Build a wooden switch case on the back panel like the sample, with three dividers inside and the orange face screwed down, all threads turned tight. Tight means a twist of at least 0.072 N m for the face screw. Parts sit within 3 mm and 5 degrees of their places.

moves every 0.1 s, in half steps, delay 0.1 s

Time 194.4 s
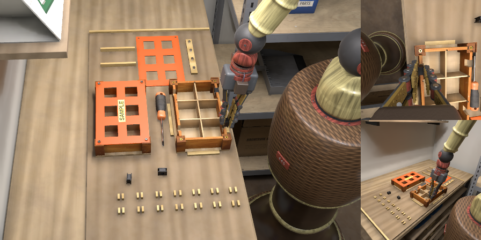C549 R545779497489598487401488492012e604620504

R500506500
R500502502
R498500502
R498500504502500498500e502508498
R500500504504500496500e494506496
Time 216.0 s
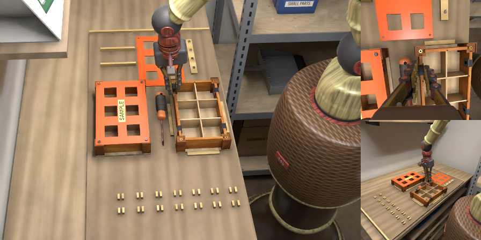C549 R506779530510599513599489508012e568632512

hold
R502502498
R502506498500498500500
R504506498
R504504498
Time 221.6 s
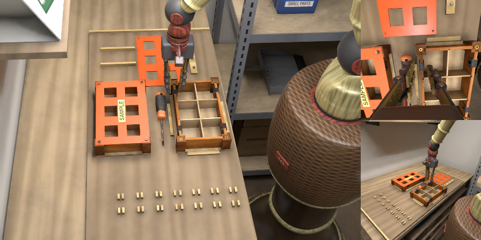C549 R506778530499600500600501509028e574629516

R488478537500500500540
R478470561500500500540
R473466574500500500540
R466466586502500500540
R464476592502500500540
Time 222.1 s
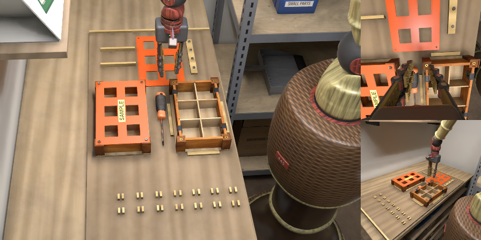C549 R500771547499600499600501509042e573630523

R464496594502498500540
R464514592502498502540
R466538586502500502540
R469552578502500500535
R476560567
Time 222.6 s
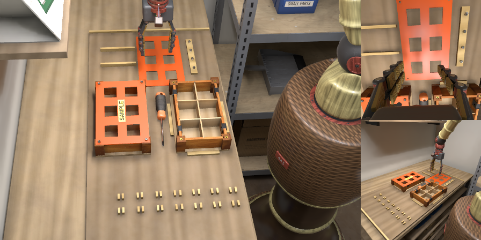C549 R490778572500600499600500510086e562641537

R480558555502500502500
R490548535
R495534518
R500516504
hold
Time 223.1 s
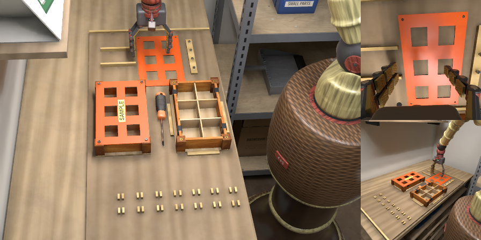C549 R486790581500600500600501510103e556650543

R502496498
hold
R502498500
hold
hold
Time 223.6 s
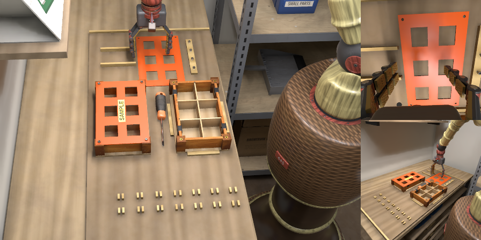C549 R486790581499600500600501510103e556650543

R502498500
hold
hold
hold
R502508498
R502522498
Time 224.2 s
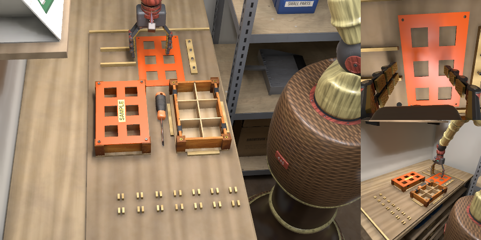C549 R486791581499600500600501510103e556651544

R502528498
R502524498
R504512498
hold
hold
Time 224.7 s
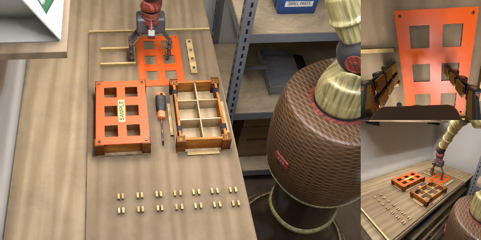C549 R486797581499600500600501510103e554654545

R504496498500500500474
hold
hold
hold
hold
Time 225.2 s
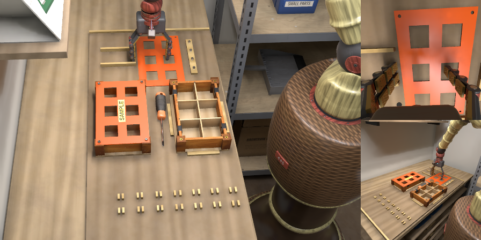C549 R486796581500600500600500510099e554654545

hold
hold
hold
hold
hold
R502478500
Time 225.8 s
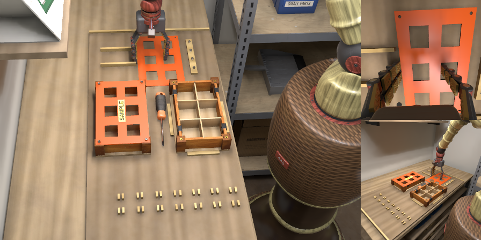C549 R486796581500600500600500510089e554654545

R502452500
R502426498
R508420493
R513424479500500502500
R521436459498500502500
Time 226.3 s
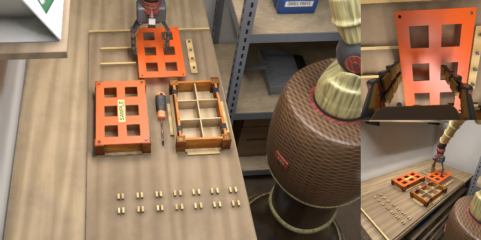C549 R486781580498600500600501510089e561644540

R530452436498500504500
R539462418498500506500
R544470409496500506500
R544476409496500506500
R544484409496500506500
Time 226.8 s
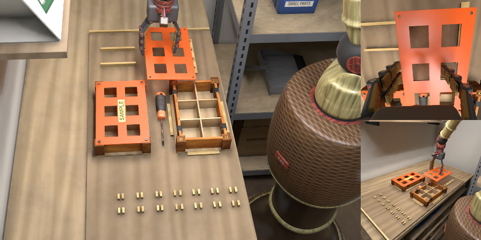C549 R496770558492600499599508510089e573630528

R544490407496500506500
R546494407496500506500
R546498407495500508500
R544500407495500508500
R544502409496500506500
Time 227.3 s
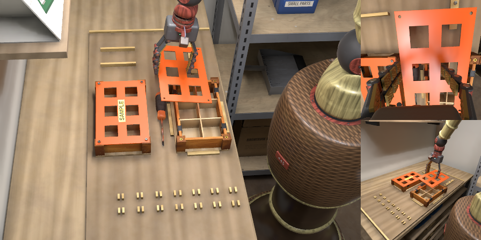C549 R508770532485599496598515509089e585623515

R544504411496500506500
R539506418496500506500
R528512440498500504500
R518520465498498502500
R507514486
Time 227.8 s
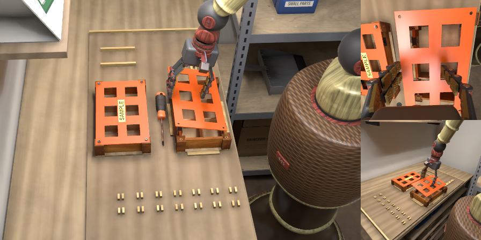C549 R516773514481598495598520509089e591622508

hold
R502496502
hold
hold
R502502500
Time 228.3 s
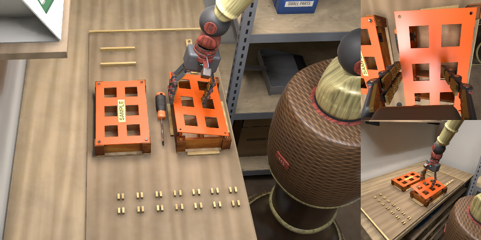C549 R516774513481598494598520509089e591622509

R502508500
R502508500
R502504500
R504500504
R504498506
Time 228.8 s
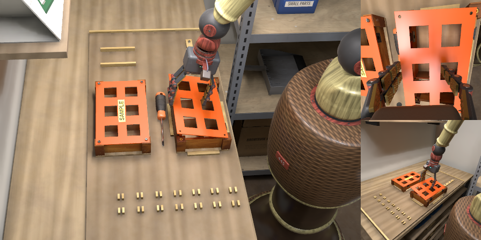C549 R516777514481598494598519509089e589623509

R502498506500502500500
R502500504
R502502500502500500500
R502502498504500502500
R502500498504500502500
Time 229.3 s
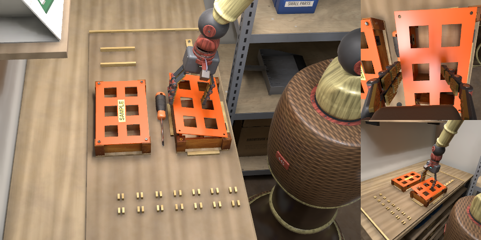C549 R516777515482598496598519509089e588623509

R504500498502500502500
R508498499
R512498499
R514500499500500500500
R516502501500500496500
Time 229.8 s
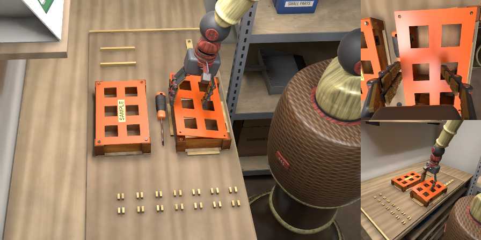C549 R518778514481598498598519509089e588623508

R508506501501500490500
R500512500501500486500
R500514500501500484500
R500512500501500486500
R500508500501500490500
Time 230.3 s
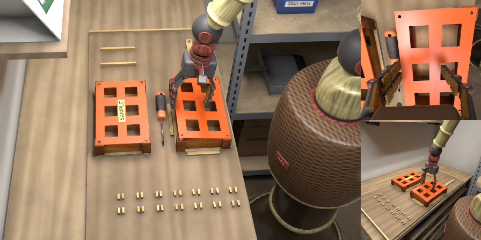C549 R518781515493600499599507509089e580625509

R500506502501500492500
R502504498500500496500
R502504496500498496500
hold
R502504498
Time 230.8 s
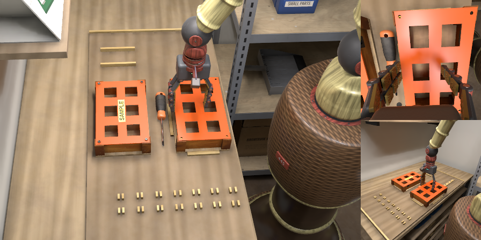C549 R517782514499600500600500509089e577627509

hold
hold
R502482500500500496500
R502466502501500492500
R500466504505500478500
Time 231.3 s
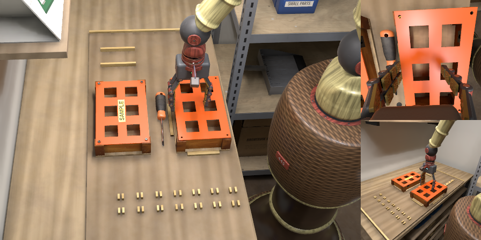C549 R517779515502600500600498509089e578626508

R504480504512500469500
R500490502510500477500
hold
hold
R508494501500500500500
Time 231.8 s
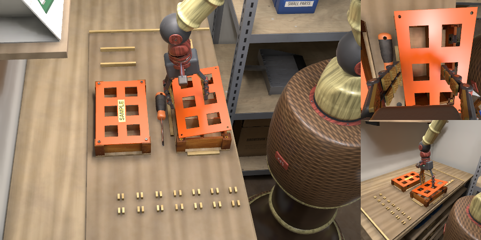C549 R517777515518598505598482509089e572628507

R504496498
R500498498
hold
hold
R504502498
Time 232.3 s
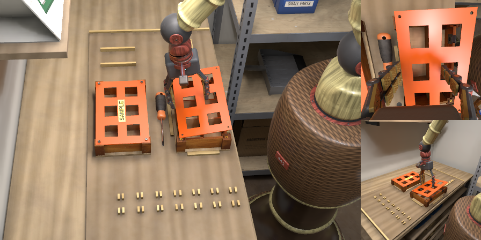C549 R517777515518598505598481509089e571628507

R504506498
R502506498
R502504498
R502502496
R505498492498500500500
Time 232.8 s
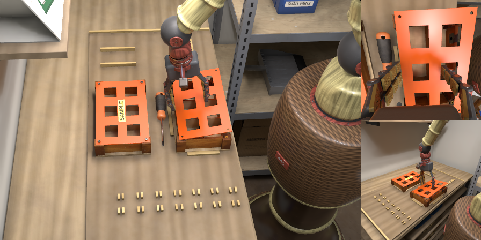C549 R517779515518598505598481509089e570629507

R505498492
R504500494498500500500
R502502498496500500500
R502502500496500500500
R502500500498500500500
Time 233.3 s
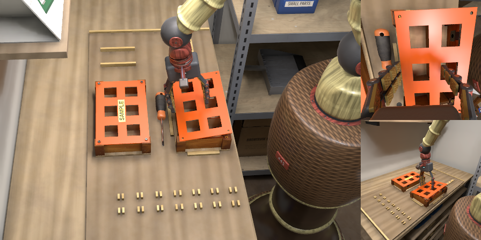C549 R517781514518598502598481509089e569630508

R502500500498500500500
hold
R500496502
R496498500
R494498500500500502500
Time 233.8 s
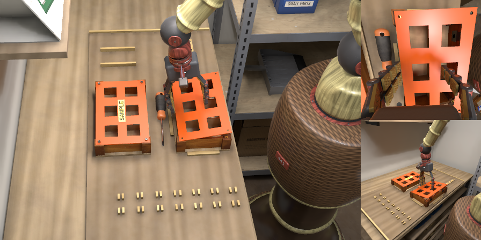C549 R516781514518598501598482510089e569630508

hold
R500498500500500502500
R502496500
R504496500
hold
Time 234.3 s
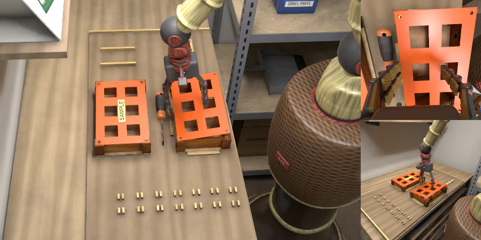C549 R516781514517599501598483509089e569630508

R506494498
hold
hold
hold
hold
R502478500
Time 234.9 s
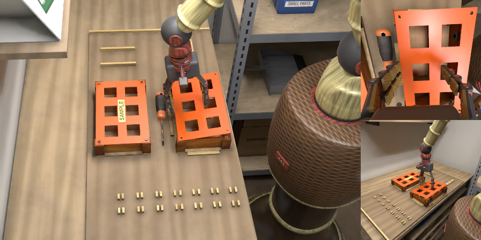C549 R516781514517599501598483509089e570630508

R502462500500500504500
R502464502500500526500
R504478502501500546500
R504484500501500550500
R502490500500500538500
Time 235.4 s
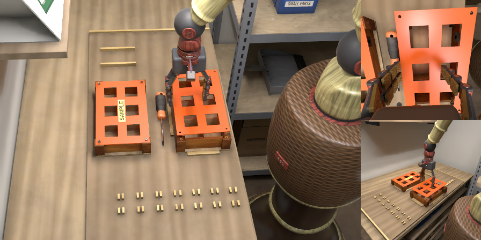C549 R516775515494600501599506509089e587622507

R498496500501500520500
hold
hold
hold
hold
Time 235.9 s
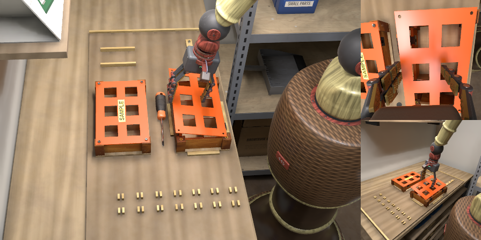C549 R515774514481598502598519509089e590621507

hold
R506494500
R506496500
R504496500
hold
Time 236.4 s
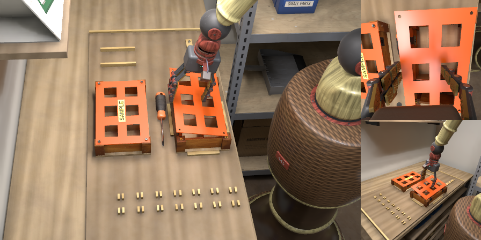C549 R516774515481598502598519509089e591621507

hold
R502502500
R504508500500498500500
R504508500
R502504500
R502500496
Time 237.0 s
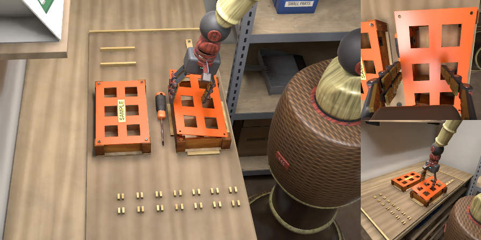C549 R516776515481598502598519510089e589622507

R504498494498500502500
R504498494
R502498496498500500500
R502500498496500500500
R500502498496500500500
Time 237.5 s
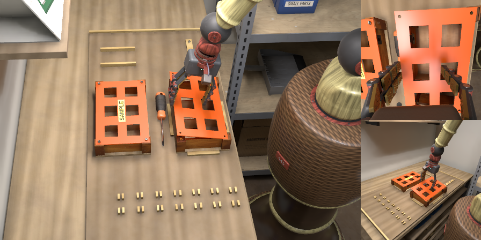C549 R516777514480598500598520510089e589622508

R502502500496500500500
R504500502496500500500
R508498503
R512496503
R516498501
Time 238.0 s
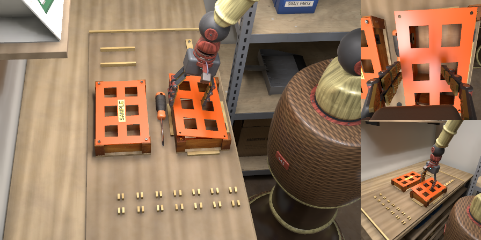C549 R517778514481598497598519510089e589623508

R516500501500500496500
R508506499501500488500
R500512500501500484500
R500514500501500482500
R500512500503500484500
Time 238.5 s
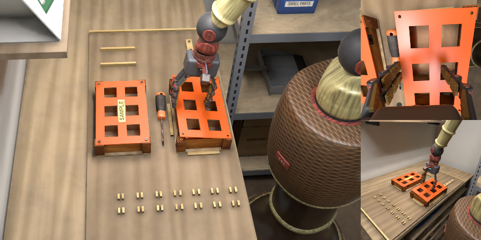C549 R518780514490599498599510510089e582625509

R502508498503500490500
R502504498500500494500
R502502500500500496500
R502502502500500496500
hold
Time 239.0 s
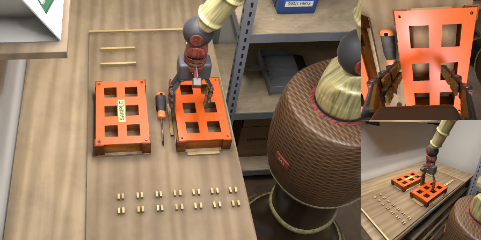C549 R518783514499600499600501510089e577627509

R502500500
R502498498
hold
hold
R500498498
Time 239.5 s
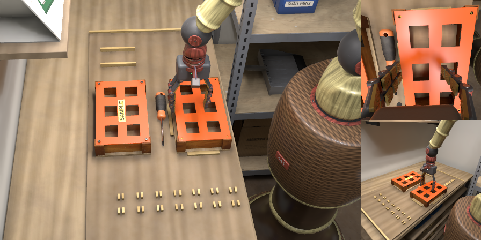C549 R517783514499600499600501510089e577627509

hold
R500498498
R500498498
hold
R502498500
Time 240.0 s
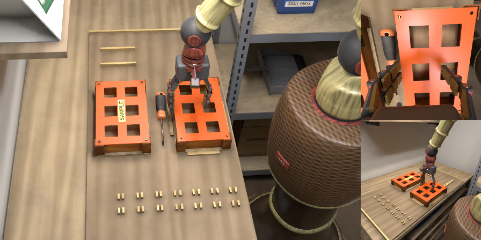C549 R517783514499600499600501510089e577627509

R504498500
R506498500
hold
hold
hold
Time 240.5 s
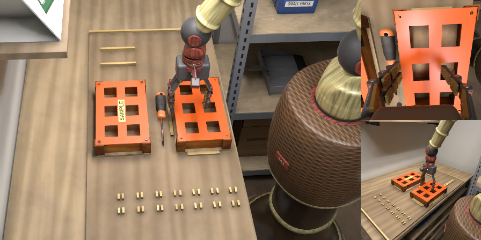C549 R517783514499600499600501510089e577627509

R504498500500500500514
hold
hold
hold
hold
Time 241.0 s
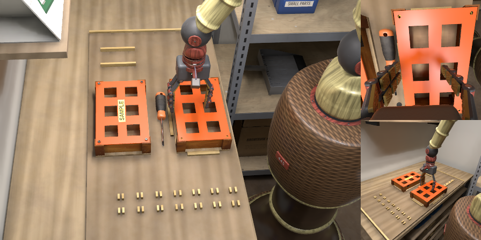C549 R517783514500600499600501510103e577627509

hold
R502488498
R502470498
R502452500
R504444500
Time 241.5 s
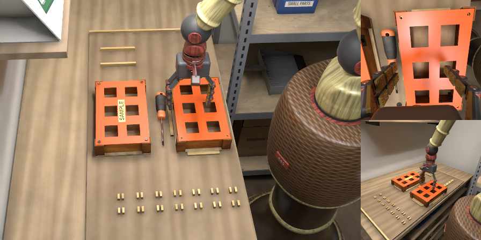C549 R517778514499600499600501510103e581624508

R502444500
R502452498
R502468498
hold
hold
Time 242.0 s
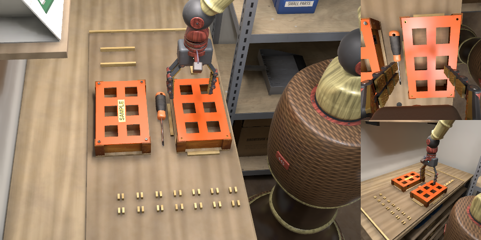C549 R517768514499600499600501510103e587620508

R502498500
hold
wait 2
R502498500
R500498500
hold
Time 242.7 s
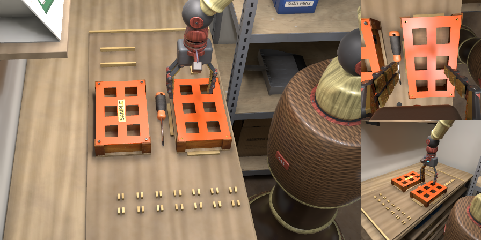C549 R517768514500600499600501510103e587620508

hold
hold
R505502518500478500460
R507508541500452500460
R508514561500428500460
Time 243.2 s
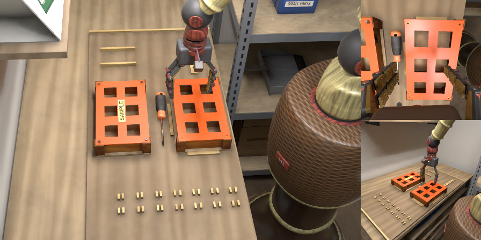C549 R518769518500600499596500527103e586621509

R509516573500412500500
R509516583502404502500
R510514587502400502460
R512510589502398500460
R512510587502398500460
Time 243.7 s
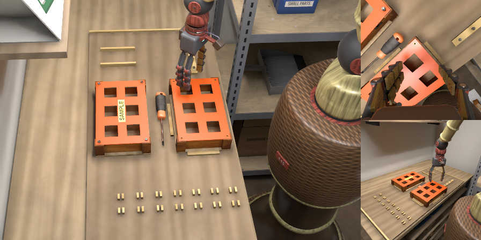C549 R520774543500600498529501596068e583624520

R510516587502398502460
R511524585502398502460
R511530583502402502465
R509536575502410500500
R507534553502436500500
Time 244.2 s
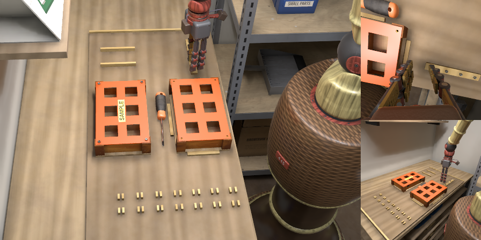C549 R522782564500600498450502586027e578630533

R504530528504464502500
R503516508504484502500
R504502500
hold
hold
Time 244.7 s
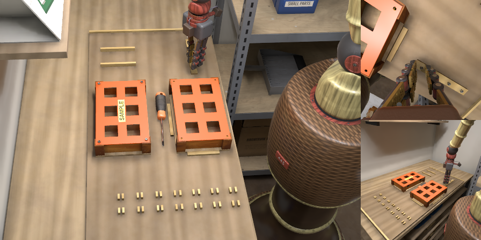C549 R523786568500600500436500577020e576633535

R500508500
R498520500
R500524498
R500518498
R504508498
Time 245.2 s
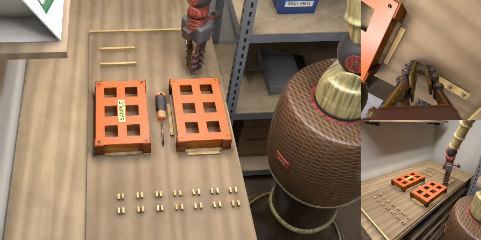C549 R522791568500600500436500577020e574636537

hold
hold
R502496498500500500487
hold
R502498500
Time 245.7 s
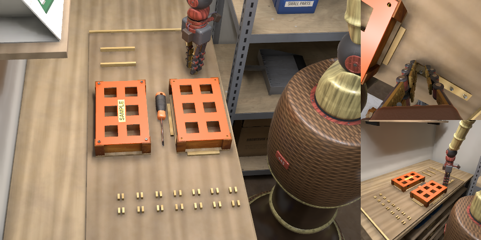C549 R522792568500600500436500577020e573636537

hold
hold
hold
hold
hold
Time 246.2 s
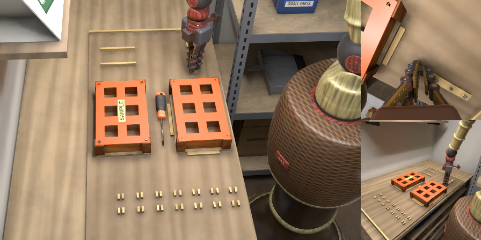C549 R522792568500600500436500577008e573636537

hold
hold
R504474498
R506452494500496500500
R513438485500474500500
R522436473500446500500
